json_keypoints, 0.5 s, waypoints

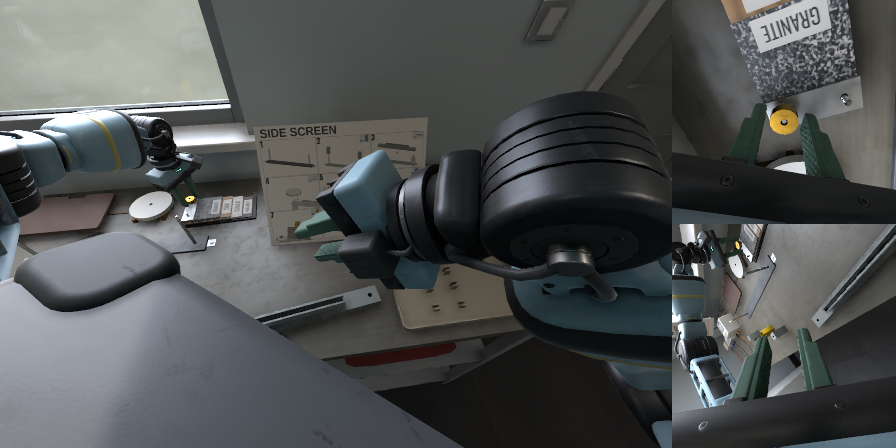R 313 138 328, -1 74 -67, 0 -67 -74, 26. L 445 681 46, 1 0 -100, -99 -14 -1, 34. Base. Head 29 49. Camera 172 37 552, 58 31 -75, 48 -88 0
{"right": {"points": [313.9, 49.0, 407.8, 312.9, 153.7, 344.8, 312.7, 122.9, 310.5]}, "left": {"points": [444.4, 681.1, 166.3, 418.3, 677.0, 46.2, 471.9, 684.7, 46.5]}, "base": [0.0, 0.0, 0.000], "head": [0.498, 0.851]}

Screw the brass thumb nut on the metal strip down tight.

{"left": {"points": [444.7, 680.7, 166.5, 432.7, 657.0, 46.4, 457.6, 705.0, 46.6]}, "base": [-0.3, 0.0, 0.000]}
